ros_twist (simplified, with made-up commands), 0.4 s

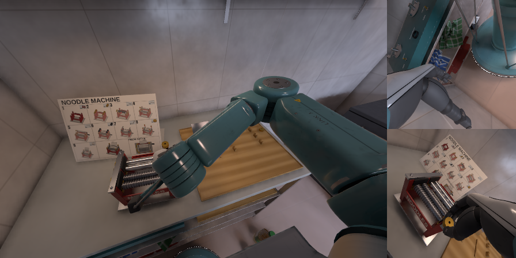R 362 -1 970, -1 1 -100, 99 17 -1, 19, tips 12 30 124, 24 63 125, 6 65 125. L 25 337 610, -38 27 -89, -88 21 43, 96, tips 15 12 123, 21 -106 124, 4 -106 125. Base. Head -17 44. Camera 150 -24 1359, 69 -22 -69, -30 -95 0

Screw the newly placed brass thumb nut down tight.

right_twist: {linear: {x: 0.000, y: 0.001, z: 0.002}, angular: {x: -0.01, y: -0.01, z: -0.31}}
right_gripper: {position: 0.004}
right_thumb: {thumb_x: 0.000, thumb_y: -0.004, thumb_z: 0.001}
right_index: {index_x: 0.000, index_y: 0.000, index_z: 0.000}
right_middle: {middle_x: 0.000, middle_y: 0.000, middle_z: 0.000}
left_twist: {linear: {x: 0.000, y: 0.000, z: 0.000}, angular: {x: 0.00, y: 0.00, z: 0.00}}
left_gripper: {position: 0.096}
left_thumb: {thumb_x: 0.000, thumb_y: 0.000, thumb_z: 0.000}
left_index: {index_x: 0.000, index_y: 0.000, index_z: 0.000}
left_middle: {middle_x: 0.000, middle_y: 0.000, middle_z: 0.000}
cmd_vel: {linear: {x: 0.000, y: 0.000}, angular: {z: 0.000}}
head: {pan: 0.00, tilt: 0.00}
